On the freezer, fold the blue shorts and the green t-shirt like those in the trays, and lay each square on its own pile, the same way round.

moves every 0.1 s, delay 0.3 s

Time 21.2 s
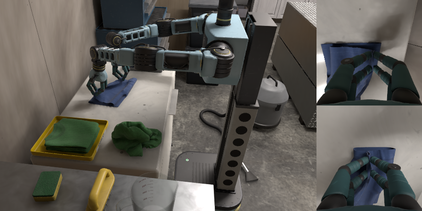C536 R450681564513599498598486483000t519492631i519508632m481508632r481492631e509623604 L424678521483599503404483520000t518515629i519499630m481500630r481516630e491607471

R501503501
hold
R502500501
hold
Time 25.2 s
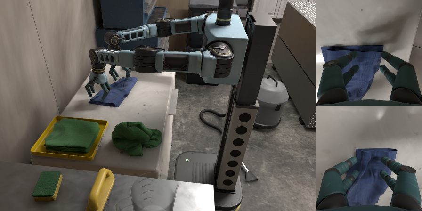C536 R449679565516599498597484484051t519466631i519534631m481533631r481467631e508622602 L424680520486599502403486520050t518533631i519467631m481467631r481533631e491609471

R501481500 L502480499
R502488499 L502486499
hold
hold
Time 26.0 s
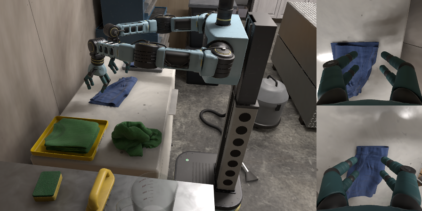C536 R449669565516599498597484484051t519466631i519534631m481533631r481467631e508618603 L425669520486599502403486520050t518533631i519467631m481467631r481533631e491603470

hold
L502499499
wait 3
R502499501500497500500t500503500i500496500m500496500r500504500 L505495496499502501500
R503499501499494501500t500512498i500482497m500482497r500518497 L508491493498505503500
R503499501499491501500t500504499i500493499m500494499r500507499 L511486489498507504500
R504500501498489502500t500514497i500479495m500479495r500521495 L512484487498509504500
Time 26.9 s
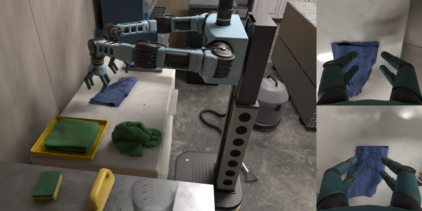C536 R449669565516599498597484484051t519467631i519534631m481533631r481467631e508618603 L425669520486599502403486520050t518533631i519467631m481467631r481533631e491603470

R504500501498487502500t500496501i500506501m500506501r500493501 L513482485498510504500
R504500501498486502500r500492502 L514482484497511505500
R504500501498485502500 L515481483497512505500
R504500502498484502500t500497501 L516480482497513506500
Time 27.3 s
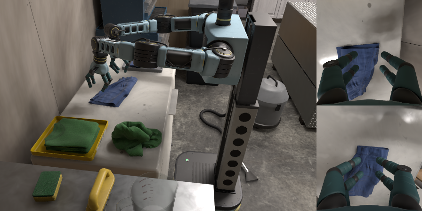C536 R450669565515599498599485494026t519477629i519519629m481519629r481481629e508618604 L428665516482598501406482528050t518533631i519467631m481467631r481533631e491599463

R505501502498483503500 L517479480497514506500
R505501502497482503500r500499500 L518480479496515506500
R505502502497482503500 L519480478496515506500
R505502502497481502500 L519481478496515506500
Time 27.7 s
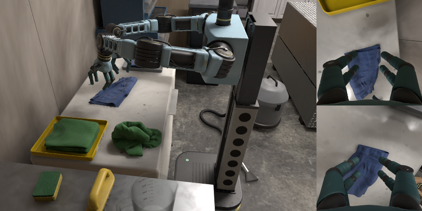C536 R450669566513599498599487511042t519470631i519529631m481528631r481471631e509619607 L432659511475597500412477542050t518533631i519467631m481467631r481533631e494594454

R505502502497480502500 L519482477496516506500
R504502502497480503500 L519484476496516507500
R504502502497480503500 L519486475496516507500
R504503502497480503500 L520488475496517507500
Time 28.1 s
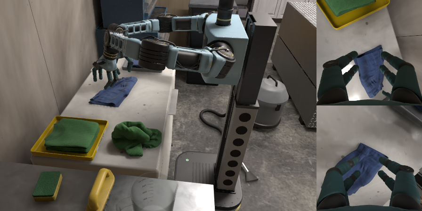C536 R452670566510599498594491532042t519471631i519529631m481529631r481471631e510619610 L438652504468595501422473557050t518533631i519467631m481467631r481533631e498590442

R505503502498480503500 L520491475495517507500e522498468
R505503502498480503500 L520493475494517507500
R504503502498481503500 L521494474492517507500
R504503503498482503500 L521496474491517507500
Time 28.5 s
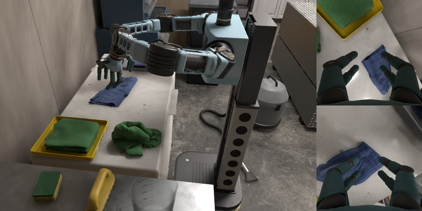C536 R453671567508600496584495553042t519471631i519529631m481529631r481470631e511620612 L444648496460592503437470572050t518533631i519467631m481467631r481533631e505588431

R504504502499483503500 L520496474490517507500
R504505502499483503500 L520497475490516507500
R504506502499483503500 L520497475490516507500
R504506502499484502500 L519497475491516507500
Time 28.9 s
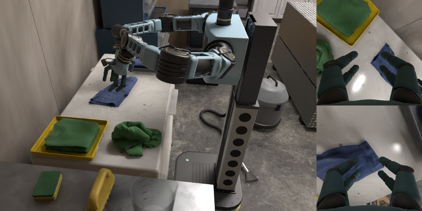C536 R454672568505600496571499570042t519471631i519529631m481529631r481470631e513620615 L450646487453588504455472585050t518533631i519467631m481467631r481533631e513589420

R504506502499484502500 L519497475491516507500
R503506502499485503500 L518498476491515507500
R503506502499485503500 L518498477491514507500
R503506502499486503500 L517499478491513506500
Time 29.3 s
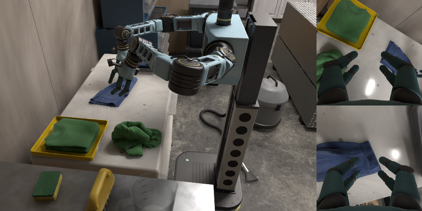C536 R455675568503600495555502584042t519471631i519529631m481529631r481470631e514621617 L457645478446584504476480595050t518533631i519467631m481467631r481533631e525594410

R503506502499486502500 L516499479492513506500
R502506502499487502500 L515499480493512505500
R502506502499488502500 L514499481493512505500
R502505502499489502500 L513499483494510504500
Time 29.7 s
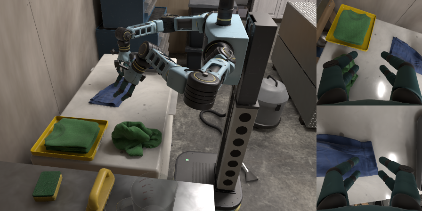C536 R455677569501600495541504591042t519471631i519529631m481529631r481470631e515622618 L462644471441581505491488599050t518533631i519467631m481467631r481533631e533599404

R503505502499490502500 L509499488495507503500
R502504501499492501500 L505499493497504502500
R502503501500494501500
hold
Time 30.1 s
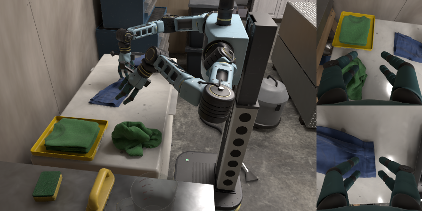C536 R455679569500600494527506596042t519471631i519529631m481529631r481470631e516623620 L466644465438578507506496600050t518533631i519467631m481467631r481533631e546609400

hold
hold
hold
hold
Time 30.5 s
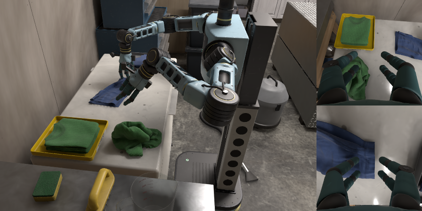C536 R456680569499600494522506597042t519471631i519529631m481529631r481470631e516623620 L466644464437577507507497600050t518533631i519467631m481467631r481533631e547610400

hold
L501499502
hold
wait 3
R501504501
